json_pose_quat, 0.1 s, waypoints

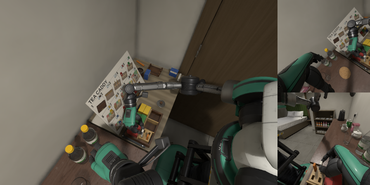R 417 6 141, -61 3 -79, 2 100 2, 3, tips 15 33 124, 16 58 126, 6 44 67, -10 42 60, -22 40 54. L 429 205 356, 0 0 -100, -96 27 0, 96, tips 15 12 123, 21 -106 124, 4 -106 125, -13 -107 122, -28 -104 102. Base. Camera 346 254 848, 21 -53 -82, -90 -42 4
{"right": {"position": [0.417, 0.006, 0.141], "rotation": [0.323, -0.005, -0.946, -0.014], "gripper": 0.003, "thumb": [0.015, 0.033, 0.124], "index": [0.016, 0.058, 0.126], "middle": [0.006, 0.044, 0.067], "ring": [-0.010, 0.042, 0.060], "little": [-0.022, 0.040, 0.054]}, "left": {"position": [0.429, 0.205, 0.356], "rotation": [0.002, -0.604, 0.797, 0.001], "gripper": 0.096, "thumb": [0.015, 0.012, 0.123], "index": [0.021, -0.106, 0.124], "middle": [0.004, -0.106, 0.125], "ring": [-0.013, -0.107, 0.122], "little": [-0.028, -0.104, 0.102]}, "base": [0.000, 0.000, 0.000]}

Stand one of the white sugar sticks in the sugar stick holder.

{"right": {"position": [0.417, 0.006, 0.135], "gripper": 0.000, "thumb": [0.015, 0.039, 0.123], "index": [0.017, 0.053, 0.125], "middle": [0.006, 0.043, 0.068], "little": [-0.021, 0.041, 0.054]}, "left": {"position": [0.429, 0.204, 0.356]}}
